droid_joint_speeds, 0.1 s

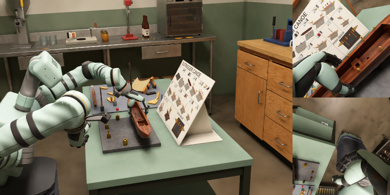R joints 100 130 -56 96 -67 134 -93, 404 -386 232, 31 93 -20, -43 -5 -90, 20, tips 13 23 105, 20 55 105, 5 56 105. L joints 130 55 -78 101 106 -102 109, 627 53 91, 0 1 -100, -100 -1 0, 51, tips 12 -6 105, 21 -70 105, 5 -70 105. Torso joints 45. Base. Camera 430 -1281 626, 17 93 -32, 98 -19 -5

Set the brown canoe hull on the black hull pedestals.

[0.00, 0.00, 0.00, 0.00, 0.00, 0.00, 0.00, 0.75, 0.000, 0.000, 0.000, 0.000, 0.000, 0.000, 0.000, 0.000, 0.000, -0.04, -0.03, -0.02, 0.02, -0.06, 0.03, 0.04, 0.55, 0.000, 0.000, 0.000, 0.000, 0.000, 0.000, 0.000, 0.000, 0.000, 0.000, 0.000, 0.000, 0.00]
